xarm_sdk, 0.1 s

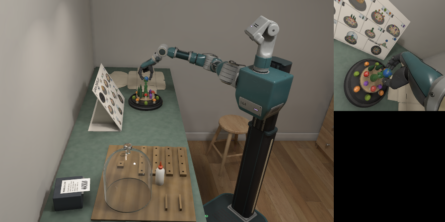R 170 -766 190, -1 0 -100, 70 -72 0, 33, tips 15 21 125, 23 70 126, 6 70 126, -10 43 57, -22 41 52. Base. Camera 1236 729 965, -57 -67 -49, -78 62 6
arm.set_servo_cartesian([170.2, -765.7, 189.7, -179.8, 0.3, 44.0])
arm.set_gripper_position(296)
arm.move_thumb(15.4, 21.3, 124.8)
arm.move_index(23.4, 69.8, 125.7)
arm.move_middle(5.8, 69.6, 125.8)
arm.move_ring(-10.4, 42.9, 56.7)
arm.move_little(-21.5, 41.5, 51.6)
base.move(0.0, 0.0, 0.0)

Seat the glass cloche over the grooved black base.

arm.set_servo_cartesian([170.8, -765.4, 189.1, -179.8, 0.3, 44.1])
arm.set_gripper_position(481)
arm.move_thumb(15.4, 11.6, 124.8)
arm.move_index(23.4, 81.2, 125.7)
arm.move_middle(5.8, 81.8, 125.8)
arm.move_ring(-9.8, 40.2, 61.3)
arm.move_little(-21.5, 40.5, 54.5)
